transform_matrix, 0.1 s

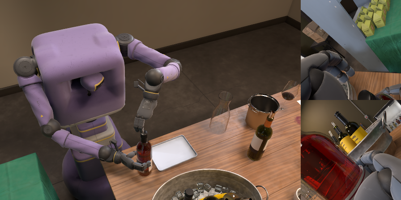R 590 136 866, 11 99 -1, 99 -11 1, 64, tips 17 2 105, 26 81 106, 7 81 106. L 583 131 1103, 0 0 -100, -71 70 1, 60, tips 17 -3 106, 26 -78 107, 7 -78 107. Camera 1294 -176 1948, -66 32 -68, 43 90 0
right matrix: -0.013 0.994 0.108 0.590 0.013 -0.108 0.994 0.136 1.000 0.015 -0.011 0.866; gripper: 0.064; thumb: 0.017 0.002 0.105; index: 0.026 0.081 0.106; middle: 0.007 0.081 0.106
left matrix: -0.700 -0.714 -0.003 0.583 -0.714 0.700 0.004 0.131 0.000 0.005 -1.000 1.103; gripper: 0.060; thumb: 0.017 -0.003 0.106; index: 0.026 -0.078 0.107; middle: 0.007 -0.078 0.107

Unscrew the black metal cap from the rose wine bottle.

right matrix: -0.014 0.994 0.107 0.590 0.012 -0.107 0.994 0.136 1.000 0.015 -0.011 0.866; gripper: 0.049; thumb: 0.019 0.042 0.099; index: 0.026 0.053 0.101; middle: 0.007 0.065 0.105
left matrix: -0.700 -0.714 -0.002 0.587 -0.714 0.700 0.003 0.131 -0.001 0.004 -1.000 1.096; gripper: 0.051; thumb: 0.017 -0.007 0.106; index: 0.026 -0.073 0.107; middle: 0.007 -0.073 0.107
